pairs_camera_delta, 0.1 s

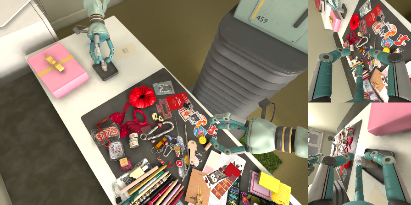R -222 -184 748, 13 99 -1, -3 2 100, 32, tips 0 -25 146, 21 9 146, -21 10 146. L 188 81 524, -73 -3 69, 68 -18 71, 52, tips 0 34 147, 29 -17 146, -29 -17 147. Camera 664, 4 -44 -90

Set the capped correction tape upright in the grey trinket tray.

R: position x=+0 y=+0 z=+0 rotation rx=-0.1 ry=-0.1 rz=+0.0 grip=+7 thumb thumb_x=+0 thumb_y=-3 thumb_z=+0 index index_x=+2 index_y=+4 index_z=+0 middle middle_x=-4 middle_y=+3 middle_z=+0 | L: position x=+0 y=+0 z=+0 rotation rx=+0.1 ry=+0.0 rz=+0.0 grip=-1 thumb thumb_x=+0 thumb_y=+0 thumb_z=+0 index index_x=+0 index_y=+0 index_z=+0 middle middle_x=+0 middle_y=+0 middle_z=+0
